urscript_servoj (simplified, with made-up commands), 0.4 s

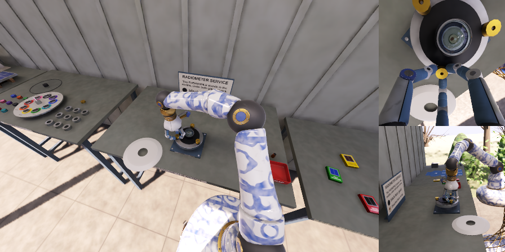R joints -16 49 54 81 -45 76 -121, 431 369 86, 6 -11 -99, -96 -28 -2, 21, tips 0 -19 147, 17 8 147, -14 11 145. Torso joints 500. Base. Head 17 48. Camera 16 174 673, 64 19 -74, 29 -96 0
servoj([-0.2772, 0.8487, 0.9473, 1.4177, -0.7906, 1.3269, -2.1035])
rq_move(217)
set_thumb([0.000, -0.019, 0.147])
set_index([0.017, 0.008, 0.147])
set_middle([-0.014, 0.011, 0.145])
set_torso([0.500])
set_base([0.000, 0.000, 0.0000])
set_head([0.2893, 0.8394])

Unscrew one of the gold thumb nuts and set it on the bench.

servoj([-0.3506, 0.7804, 0.8014, 1.4063, -0.6733, 1.2865, -1.3031])
rq_move(210)
set_thumb([0.000, -0.021, 0.146])
set_index([0.018, 0.009, 0.146])
set_middle([-0.017, 0.011, 0.145])
set_head([0.2872, 0.8391])
